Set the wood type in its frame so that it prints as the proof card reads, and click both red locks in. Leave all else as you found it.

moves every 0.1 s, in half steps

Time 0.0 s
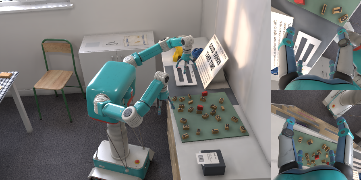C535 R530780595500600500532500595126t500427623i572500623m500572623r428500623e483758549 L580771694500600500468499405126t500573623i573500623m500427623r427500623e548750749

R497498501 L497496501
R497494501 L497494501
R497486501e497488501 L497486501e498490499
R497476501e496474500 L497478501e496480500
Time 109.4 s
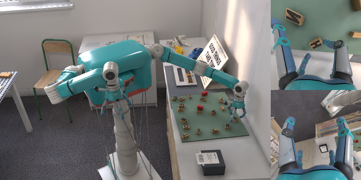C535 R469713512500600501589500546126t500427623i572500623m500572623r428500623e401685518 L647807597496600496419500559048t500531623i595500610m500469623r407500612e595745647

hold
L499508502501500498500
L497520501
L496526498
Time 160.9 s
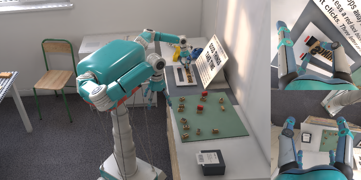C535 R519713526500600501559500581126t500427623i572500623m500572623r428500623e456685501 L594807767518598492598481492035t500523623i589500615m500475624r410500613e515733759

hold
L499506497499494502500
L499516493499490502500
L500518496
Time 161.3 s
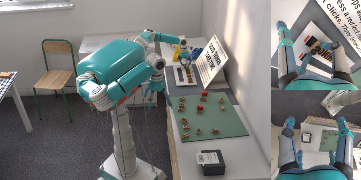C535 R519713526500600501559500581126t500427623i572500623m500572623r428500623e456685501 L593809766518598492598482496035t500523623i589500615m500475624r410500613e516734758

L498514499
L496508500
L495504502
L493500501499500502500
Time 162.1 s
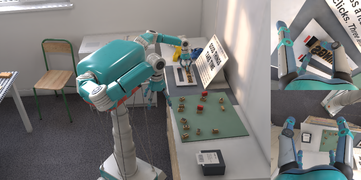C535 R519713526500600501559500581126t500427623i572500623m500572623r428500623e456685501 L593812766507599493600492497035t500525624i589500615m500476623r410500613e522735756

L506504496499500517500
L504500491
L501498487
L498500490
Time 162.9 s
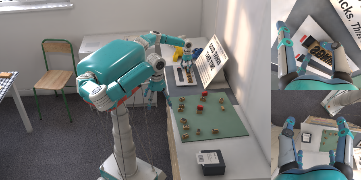C535 R519713526500600501559500581126t500427623i572500623m500572623r428500623e456685501 L594814764500600493600500497034t500524623i589500615m500476623r410500613e527736754

Lt500498499i502500498m500502499
L498496499t500501500i501500500m500500501
Lt500502500m500498500
L500492500t500503500i501500499m500497500
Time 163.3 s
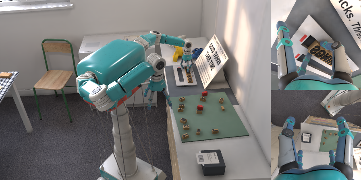C535 R519713526500600501559500581126t500427623i572500623m500572623r428500623e456685501 L594814764500600492600500497036t500525623i588500615m500475624r410500613e526736754

L500480500t500504500m500496500
L500464500500502500500t500506500i502500499m500494500r498500499
L496454490500508500500t500504500i505500496r496500497
L494450474500518500500i506500495r496500497
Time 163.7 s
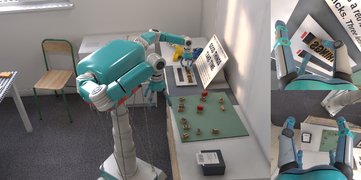C535 R520713526500600501559500581126t500427623i572500623m500572623r428500623e456685501 L593808763500600492600500494047t500531623i590500614m500470624r408500612e525732756

L488458445500538500500r496500497
L482472419500556500500i504500497e485480509
L477484399500570500500e491488505
L473494387500578500500r499500499e502490501
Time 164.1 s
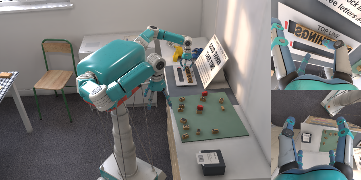C535 R519713526500600501559500581126t500427623i572500623m500572623r428500623e456685501 L590802746497600494590500456049t500531623i596500609m500468624r404500609e522727758

L473496383500582500500
L474496381500584500500
L474496381500584500500
L472496380498582499500
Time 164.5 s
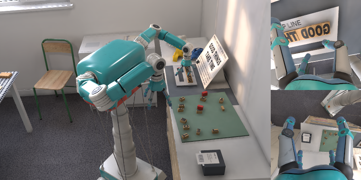C535 R519713526500600501559500581126t500427623i572500623m500572623r428500623e456685501 L583802720494600498546501411049t500531623i596500609m500468624r404500608e528724756

L472496380497582501500
L472498380497582501500
L472496380498582499500e561526463
L472496380498582499500e560550454
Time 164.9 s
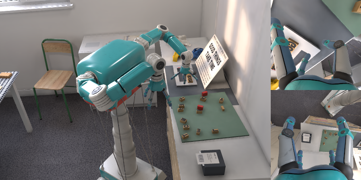C535 R519713526500600501559500581126t500427623i572500623m500572623r428500623e456685501 L577802694494600501484500401049t500531623i596500609m500468624r404500608e541726750

L472496380498582499500e560566445
L473498383498580499500
L474504392498572499500
L478512406498562499500
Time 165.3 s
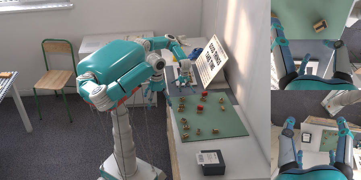C535 R519713526500600501559500581126t500427623i572500623m500572623r428500623e456685501 L571803669496600504431500428049t500531623i596500609m500468624r404500608e553741736

L484516435498546499500
L490516461498528499500
L494510482
L497500497500502500500
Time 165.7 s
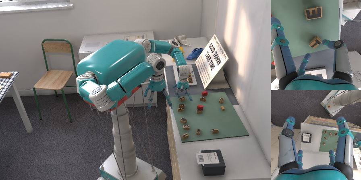C535 R519713526500600501559500581126t500427623i572500623m500572623r428500623e456685501 L569807659497600504416500446049t500531623i596500609m500468624r404500608e557748727

hold
hold
hold
L501510503
L501522503
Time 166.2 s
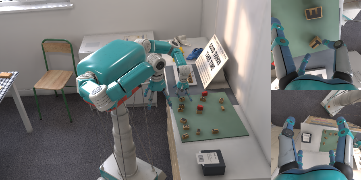C535 R519713526500600501559500581126t500427623i572500623m500572623r428500623e456685501 L569808659497600505416500446049t500531623i596500609m500468624r404500608e557748727

L499528502
L499526502498502499500t500495500m500505500
L499520502t500494500m500506500
L499510502500500500500t500494500m500506500
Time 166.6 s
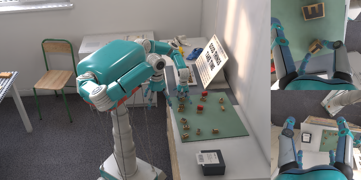C535 R520713526500600501559500581126t500427623i572500623m500572623r428500623e456685501 L569814659497600504415500447043t500527623i596500609m500471624r404500608e556751727

L500502500t500494500m500506500
Lt500494500m500506500
Lt500496500m500504500
Lt500497499m500505498r502500502
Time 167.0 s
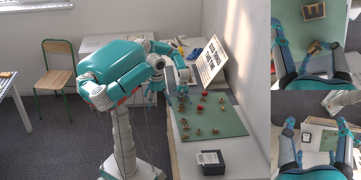C535 R519713526500600501559500581126t500427623i572500623m500572623r428500623e456685501 L569814659497600504415500447035t500523624i596500609m500475624r404500608e556751727

L499486502t500498498i498500501r504500503
L499476502i498500502r504500504
L499466502i497500503r504500503
L497460501i496500503r503500502
